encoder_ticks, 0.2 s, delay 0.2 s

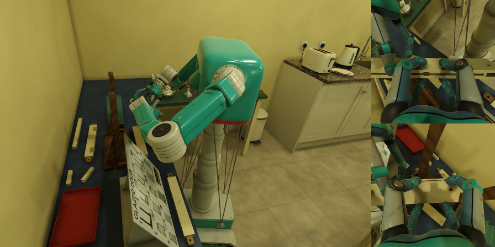R joints 34 17 -52 126 12 -83 145, 394 25 1038, 60 51 -62, 45 -85 -26, 62, tips 0 -39 123, 40 0 121, 0 36 122, -38 0 122. L joints 50 60 -65 121 102 -46 61, 325 92 1008, -15 -73 -66, -97 -1 24, 36, tips 0 24 123, 25 0 123, 0 -25 123, -25 0 123. Torso joints 553. Base. Camera 209 1010 1585, -4 -84 -55, -100 0 7
2434,2239,1458,3485,2186,1107,3702,62,0,-39,123,40,0,121,0,36,122,-38,0,122,2615,2726,1307,3427,3208,1528,2747,36,0,24,123,25,0,123,0,-25,123,-25,0,123,553,0,0,2048

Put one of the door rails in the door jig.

2434,2239,1459,3486,2188,1106,3702,47,0,-13,115,5,1,105,-5,2,107,-2,1,108,2615,2727,1307,3427,3208,1528,2746,14,0,18,121,18,0,121,0,-18,121,-18,0,121,554,0,0,2048
